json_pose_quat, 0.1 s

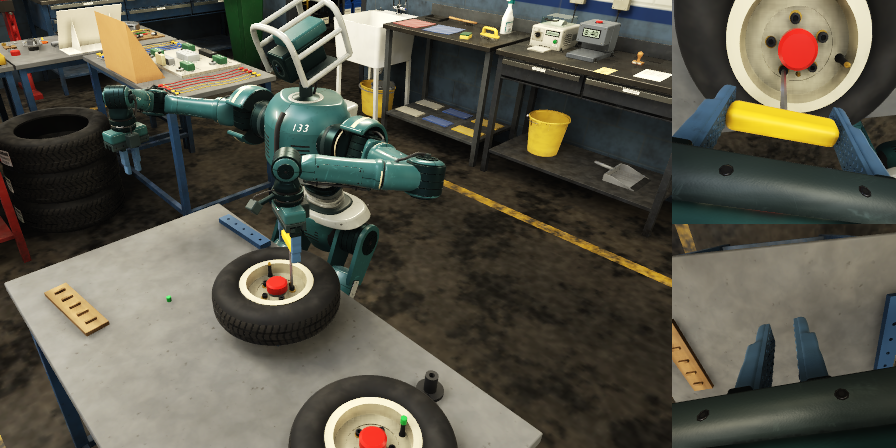R 419 -322 243, 0 1 -100, -100 3 0, 20. L 404 277 223, 0 -1 -100, -49 -87 0, 84. Base. Camera 1142 1002 922, -66 -53 -53, -63 78 1
{"right": {"position": [0.419, -0.322, 0.243], "rotation": [0.004, -0.697, 0.717, 0.002], "gripper": 0.020}, "left": {"position": [0.404, 0.277, 0.223], "rotation": [0.002, 0.967, -0.254, 0.003], "gripper": 0.084}, "base": [0.000, 0.000, 0.000]}

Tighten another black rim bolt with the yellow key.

{"left": {"position": [0.404, 0.277, 0.231], "rotation": [0.002, 0.975, -0.224, 0.003], "gripper": 0.075}}
